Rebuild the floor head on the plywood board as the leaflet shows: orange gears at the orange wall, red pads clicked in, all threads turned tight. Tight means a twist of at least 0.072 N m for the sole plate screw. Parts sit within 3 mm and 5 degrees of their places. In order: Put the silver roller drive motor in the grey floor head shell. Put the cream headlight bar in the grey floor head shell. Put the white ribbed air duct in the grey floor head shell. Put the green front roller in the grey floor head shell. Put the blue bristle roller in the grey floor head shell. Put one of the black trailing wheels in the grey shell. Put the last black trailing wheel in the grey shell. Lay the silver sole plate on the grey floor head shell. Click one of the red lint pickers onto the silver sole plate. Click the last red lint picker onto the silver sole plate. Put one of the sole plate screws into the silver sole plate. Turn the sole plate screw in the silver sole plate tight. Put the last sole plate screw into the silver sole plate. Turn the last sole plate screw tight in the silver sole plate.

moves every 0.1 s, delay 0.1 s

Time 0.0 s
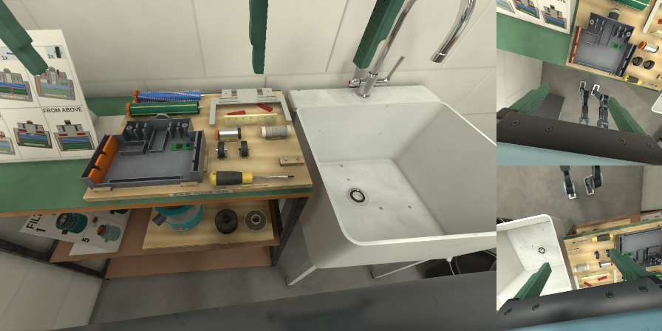C551 R518524307500600500401500489110e590492290 L423524307500600500599500512110e379498250 E494551

hold
B502502500
B509507502
B517514504
B525522505
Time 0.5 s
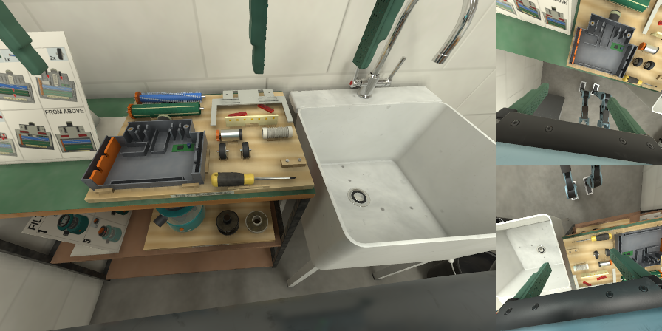C551 R518524307500600500401500489110e589492290 L423524307500600501599500512110e379498250 E494551

B532527506
B537531508
B539533509
B539534508
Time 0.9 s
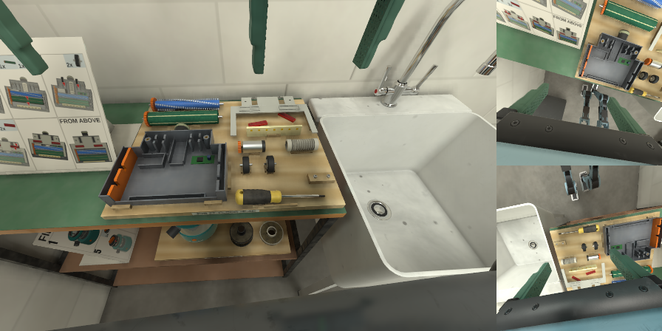C551 R518524307500600500401500489110e590492290 L423524307500600500599500512110e379498250 E494551

B538533508
B535530507
B530525506
B524520505
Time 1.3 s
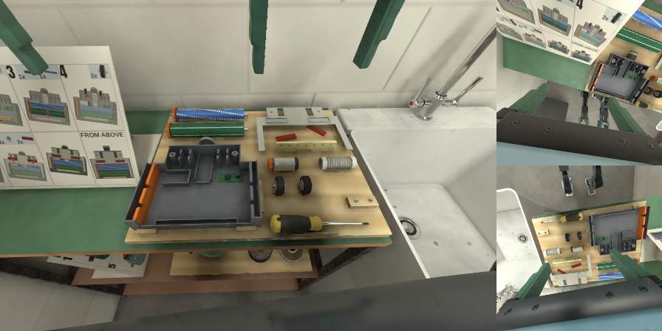C551 R518524307500600500401500489110e591492289 L423524307500600500599500511110e380498249 E494551

B516513504
B507506502
hold
hold
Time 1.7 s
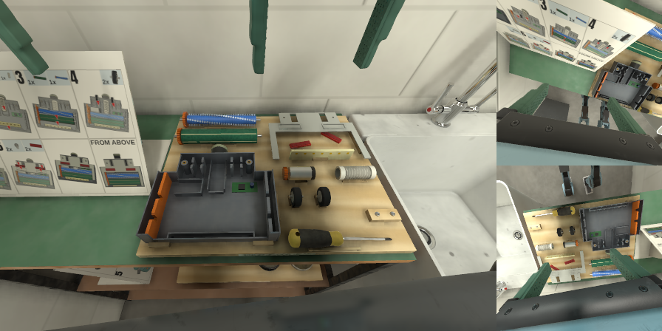C551 R518524307500600500401500489110e590492289 L423524307500600500599500511110e380498250 E494551

hold
hold
hold
hold
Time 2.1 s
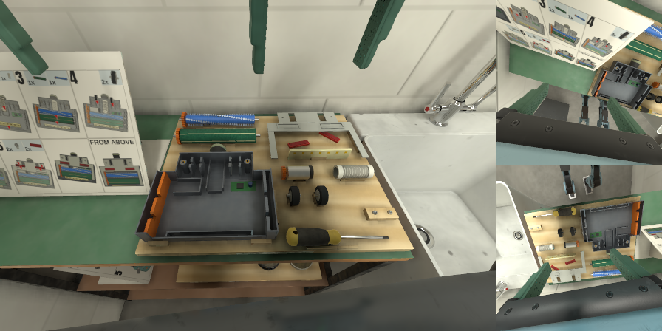C551 R518524307500600500401500489110e590492289 L423524307500600500599500512110e380498250 E494551

hold
E497500
E487502
E477503
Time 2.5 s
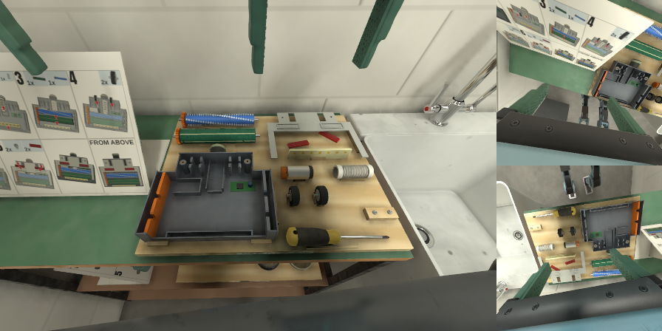C551 R517524308500600500401500488110e589492291 L422524306500600500599500513110e379498248 E493551

E476503
hold
hold
hold
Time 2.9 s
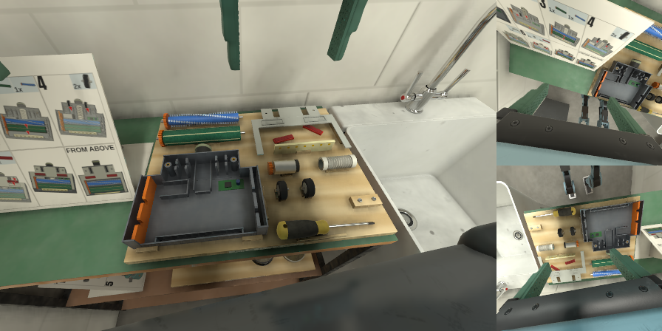C552 R511524309500600500402500480110e584491298 L416524299500600500598500521110e378498238 E488552

hold
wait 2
R500501500 L500500498
R501504501500504500500 L502500490
R503509503500508500500 L504500480
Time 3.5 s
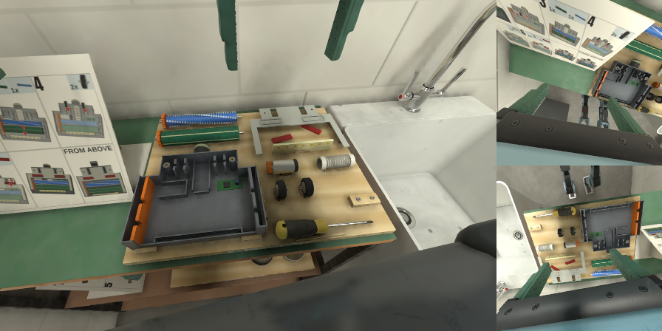C552 R511524309500600500402500481110e584492298 L416524297500600500598500521110e378498237 E488552

R505514504500512500500 L507500470
R505518505500516500500 L508499463e488508483
R505520505500518500500 L508499460e488510483
R506521506500519500500 L508500461e489510485
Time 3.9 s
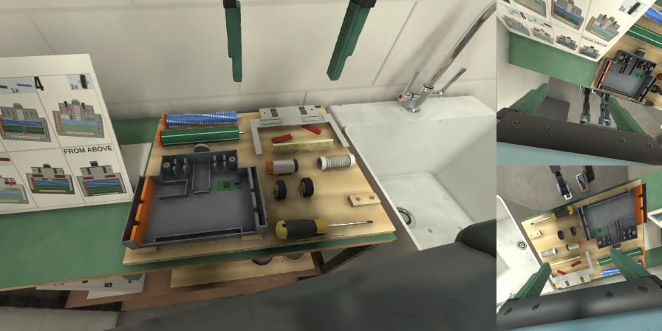C552 R513532311500600500400500503110e587494299 L419524283500600501598500521110e373501229 E488552

R507521506500519500500 L507500468e491510490
R506521506500519500460 L505500478
R506521507500518500460 L502500489
R506521506500518500460 L500500496
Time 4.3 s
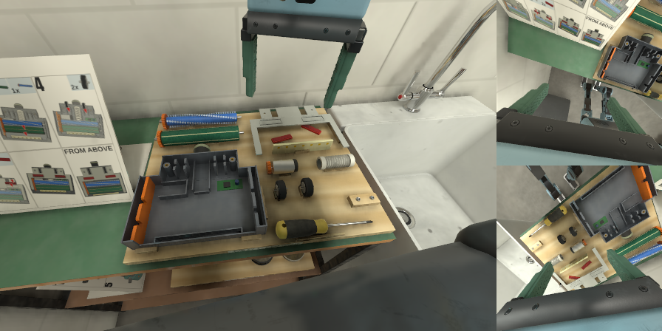C552 R516541314500600500405500531086e591497299 L421524273500600501598500521110e370504226 E488552

R506521506500519500461e507504499
R506521506500519500500e507503499
R506520506500518500500
R506520506500518500500
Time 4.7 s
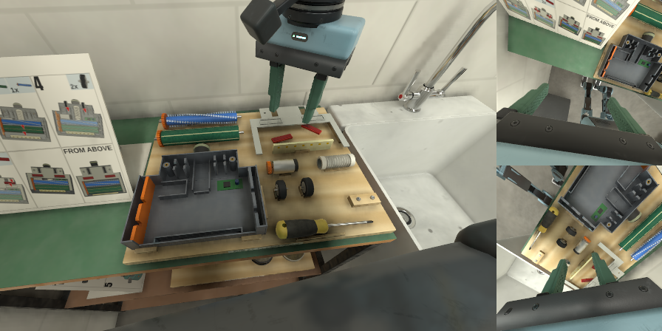C552 R518550316500600500417500556047e594499300 L421524273500600501598500521110e370504226 E488552

R507521506500519500500
R507521506501519500500
R506521506501518500500
R506521506500518500500e504504500
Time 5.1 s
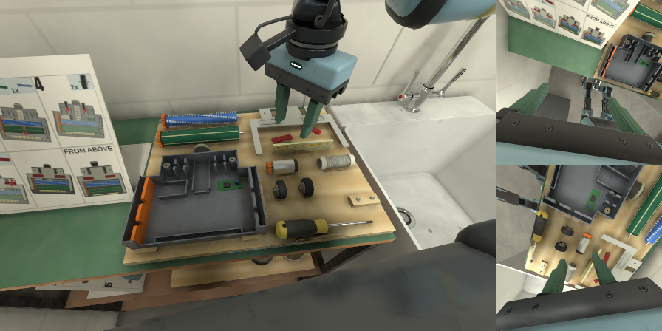C552 R521559319500600500436500577047e596502300 L421524273500600500598500521110e370504226 E488552

R506521506500519500500
R506520506500519500500
R506520506500518500500
R506521506500519500500
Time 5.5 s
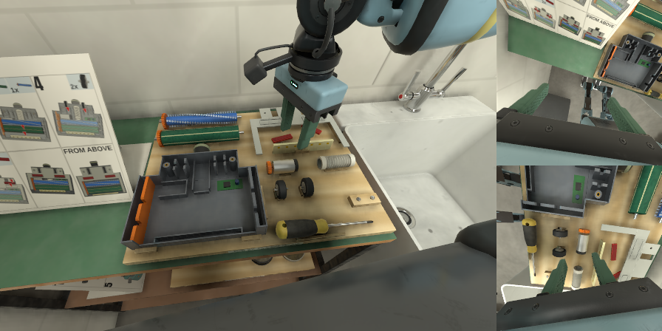C552 R524568321500600500460500592047e598504301 L421524273500600500598500521110e370504226 E488552

R506521506500519500500
R506521506500517500500
R505522504500513500500e502506502
R503522503501509500500e501505502
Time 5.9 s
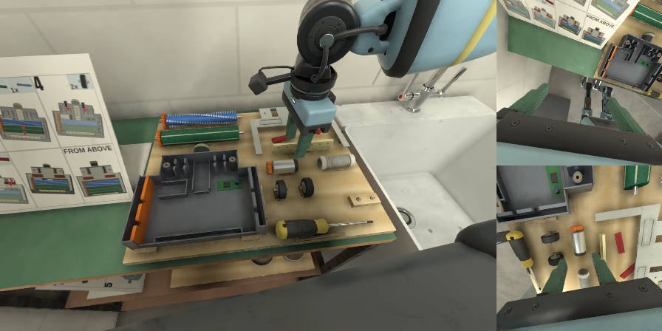C552 R526577323500600500484501599047e599507302 L421524273500600500598500521110e370504226 E488552

R501518502501505500500e500504502
R500513500 L500500500
R500507500
R500504500
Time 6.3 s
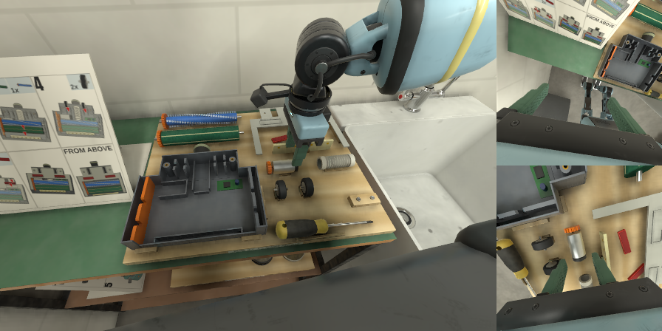C552 R527583324500600500488500599047e598509303 L421524273500600500598500521110e370504226 E488552

R500502500
hold
hold
hold
R501507500
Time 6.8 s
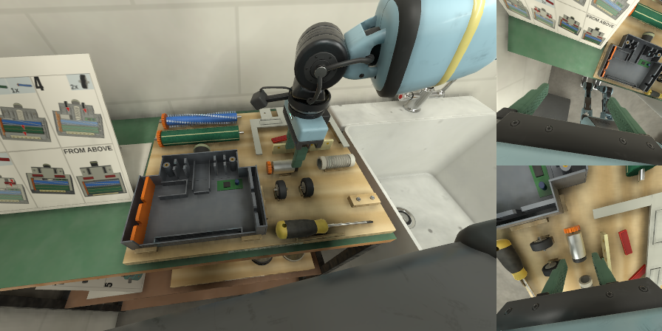C552 R527584324500600500488500599047e598509303 L421524273500600500598500521110e370504226 E488552

R501515499499501501500
R501517499
R501514499
R500509499
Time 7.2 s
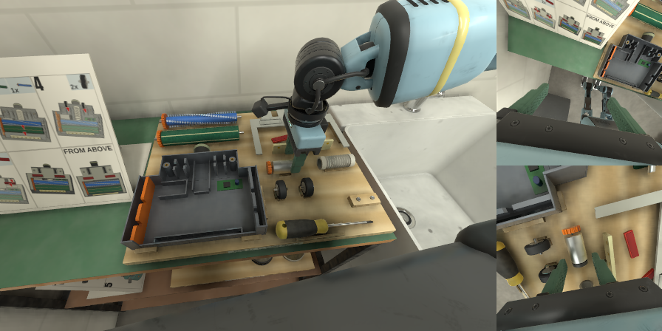C552 R527590323499600499489501599047e599513304 L421524273500600500598500521110e370504226 E488552

R500506500
R500504500
hold
R500501500
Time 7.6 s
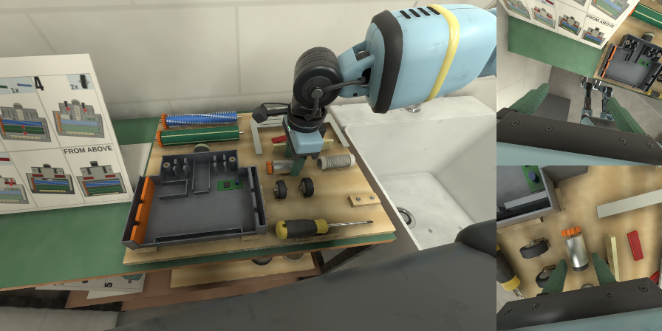C552 R527592323499600499489501599047e599514304 L421524273500600500598500521110e370504226 E488552

R500501500500500500474
hold
R500500500
hold
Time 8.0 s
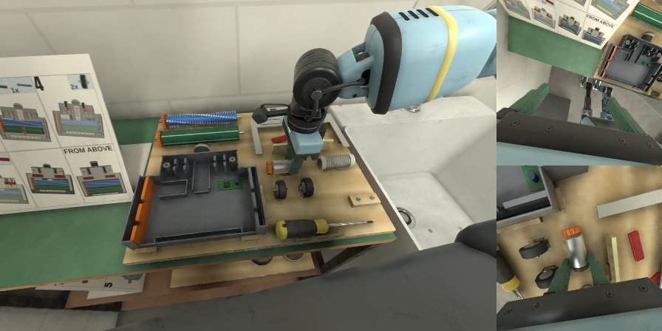C552 R527592323499600499489501599032e599514304 L421524273500600500598500521110e370504226 E488552

R500498500
R500489500
R499478500
R496466499e499483494
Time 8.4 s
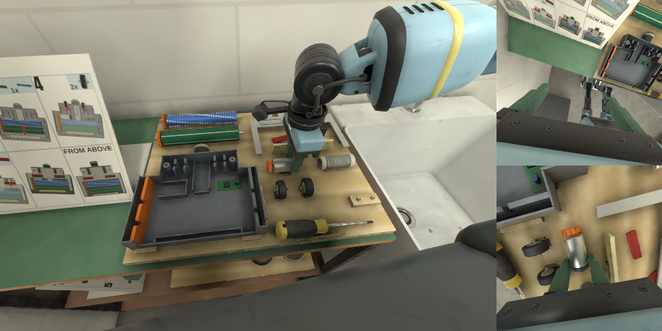C552 R527588323499600500489500599032e599512303 L421524273500600500598500521110e370504226 E488552

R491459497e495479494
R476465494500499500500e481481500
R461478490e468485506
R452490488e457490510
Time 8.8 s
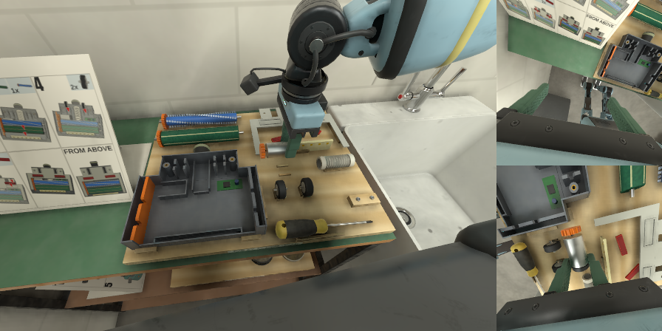C552 R517574321500600499488501599032e591504303 L421524273500600500598500521110e370504226 E488552

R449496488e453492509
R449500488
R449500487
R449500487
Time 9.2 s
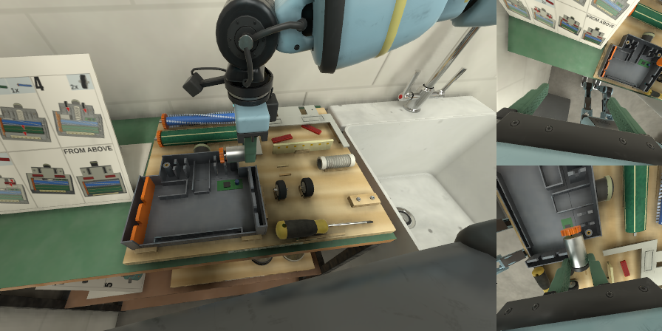C552 R496573315500600499488501599032e571502306 L421524273500600500598500521110e370504226 E488552

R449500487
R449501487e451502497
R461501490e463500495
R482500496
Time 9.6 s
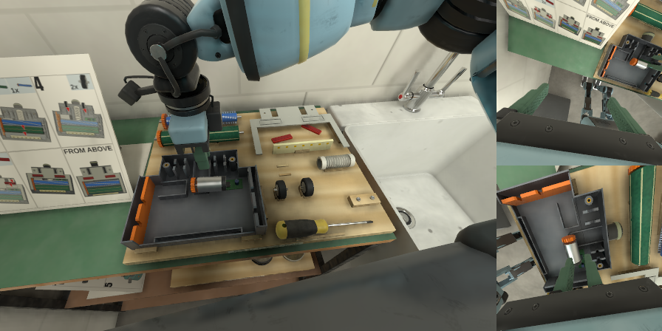C552 R475573310500600500488500599021e551503305 L421524273500600500598500521110e370504226 E488552

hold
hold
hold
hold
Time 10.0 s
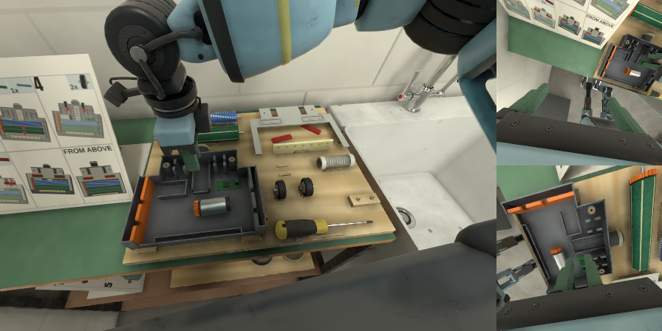C552 R475573310500600500488500599021e550503305 L421524273500600500598500521110e370504226 E488552

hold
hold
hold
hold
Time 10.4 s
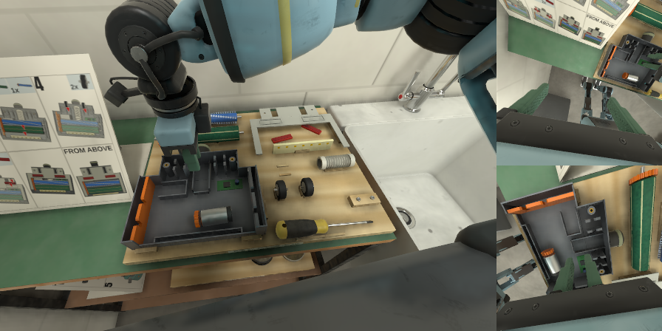C552 R475573310500600500488500599021e551503305 L421524273500600500598500521110e370504226 E488552

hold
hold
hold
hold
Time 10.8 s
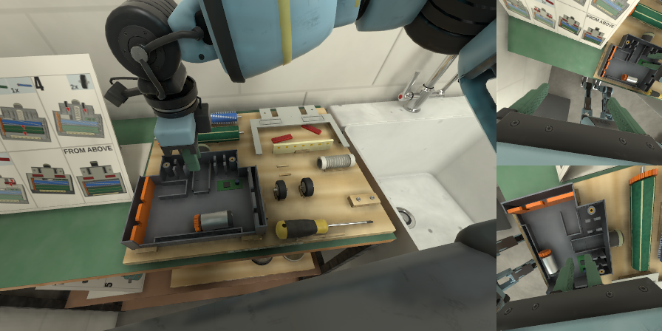C552 R475573310500600500488500599021e551503305 L421524273500600500598500521110e370504226 E488552

hold
R505502492
R511503483500499500526
R518505473500498500500
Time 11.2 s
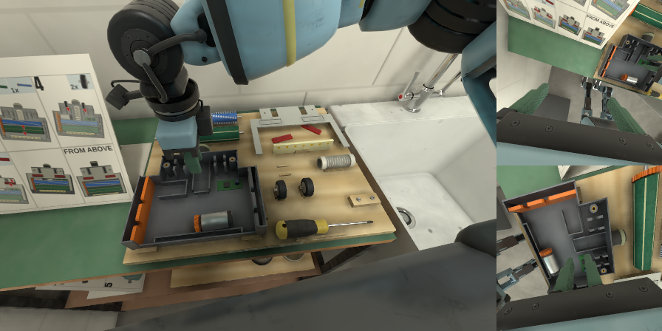C552 R477574306500600500488500599023e553502305 L421524273500600500598500521110e370504226 E488552

R523507467500498500500
R524508465500498500500
R522509467500498500500e514492497
R516512476500498500500e507496498
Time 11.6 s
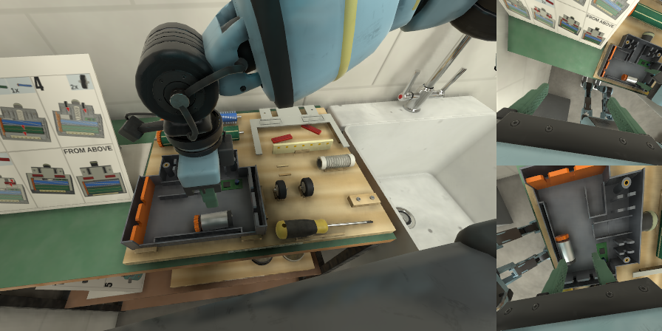C552 R487577292499600500485500599047e560499305 L421524273500600500598500521110e370504226 E488552

R509514486e502501501
R504512494e499504502
R501508498e498504502
R500505500e499502501
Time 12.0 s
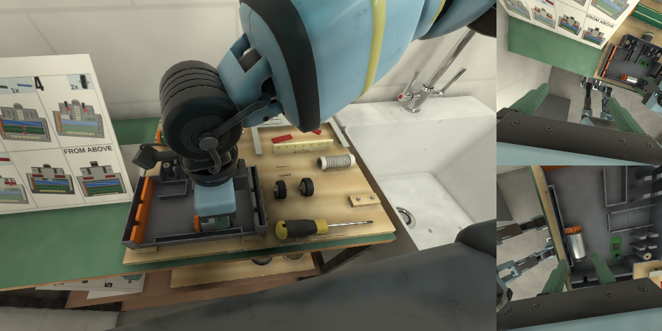C552 R489582288499600500484500599047e560499305 L421524273500600500598500521110e370504226 E488552

R500503500
R500502500
hold
hold
R501508500
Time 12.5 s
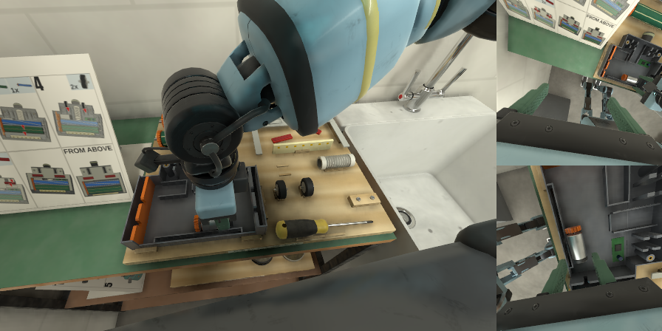C552 R489583288499600500484500599047e560500305 L421524273500600500598500521110e370504226 E488552

R502515500499500499500
R502516500
R500513500500500500500
R500510499
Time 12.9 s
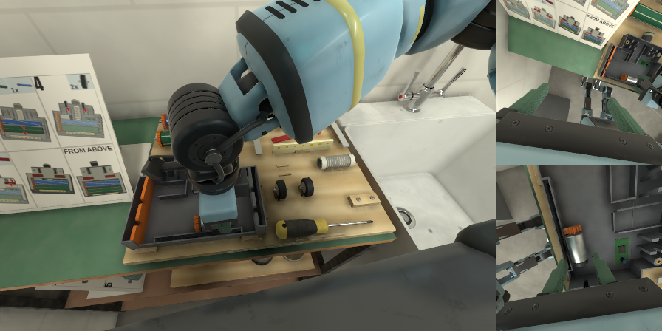C552 R490588288500600499484501599047e558503306 L421524273500600500598500521110e370504226 E488552

R500507499
R500504500
R500502501
R500501501
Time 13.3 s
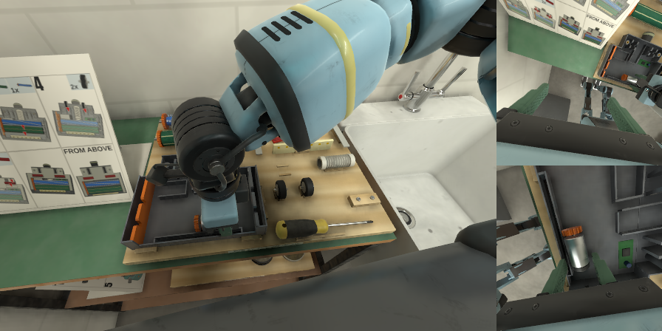C552 R490591288500600499484501599047e558504307 L421524273500600500598500521110e370504226 E488552

hold
R500501500500500500474
hold
hold
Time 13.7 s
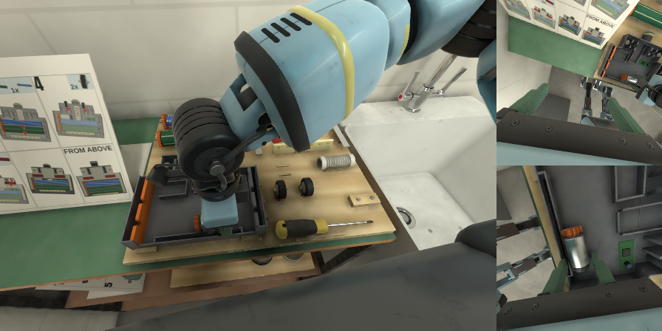C552 R490591288500600499484501599033e558504307 L421524273500600500598500521110e370504226 E488552

hold
R500499501
R500491501
R499479501
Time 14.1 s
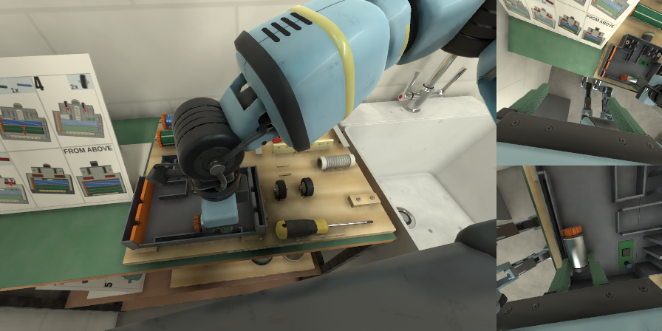C552 R490590288500600499484501599032e558503307 L421524273500600500598500521110e370504226 E488552

R497466502
R492459505e503482491
R479466514500501500500e490488493
R466480523500502500500e476500497
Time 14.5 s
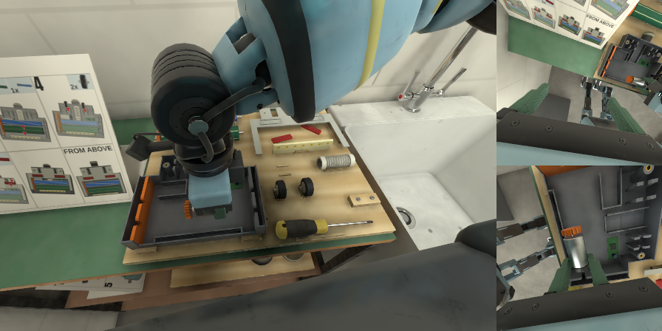C552 R485575292500600499484501599032e558498304 L421524273500600501598500521110e370504226 E488552

R459493528499502500500e466510500
R459500529
R464509525501502500500
R471517521
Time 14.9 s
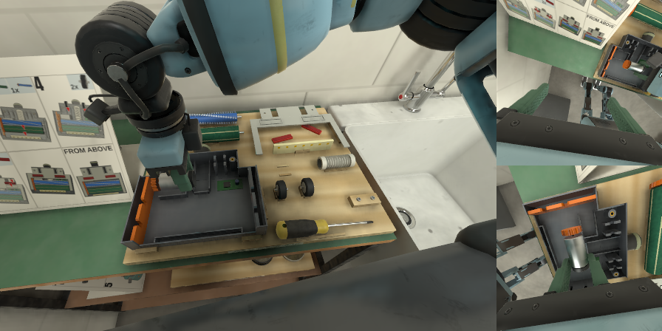C552 R469575303501600498487502599032e544503304 L421524273500600500598500521110e370504226 E488552

R482521513
R492521506500500501500
R498516502
R500510501
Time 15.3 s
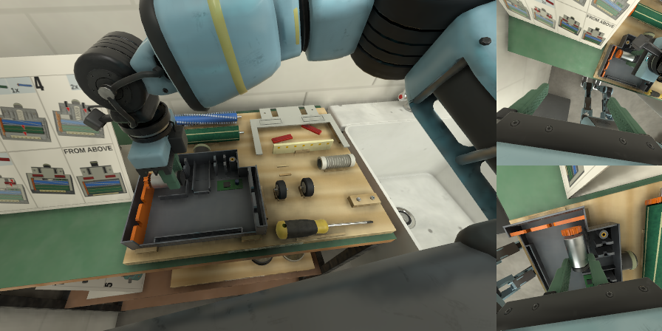C552 R464583306500600499488501599032e538509305 L421524273500600500598500521110e370504226 E488552

R500506500
R500504499
hold
hold
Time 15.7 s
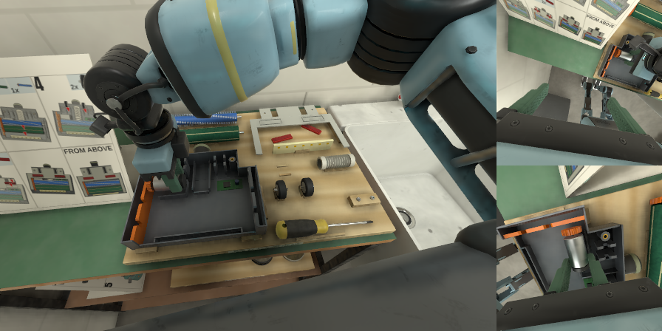C552 R464585306500600499488501599032e538510305 L421524273500600500598500521110e370504226 E488552

R500500500
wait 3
R499500501
R497501501501500500500
R496502502
R496502501
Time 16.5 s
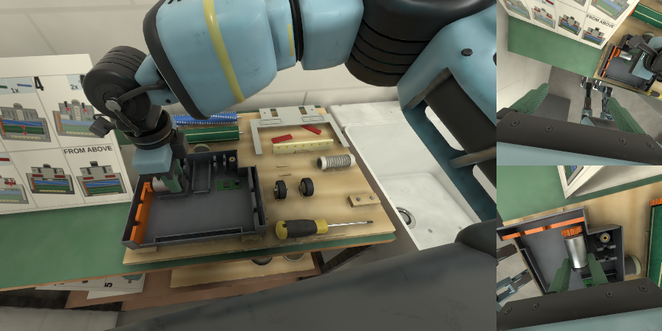C552 R463586307500600500488500599032e537511305 L421524273500600500598500521110e370504226 E488552

R498503501
R499504500
R500505500
R500505500
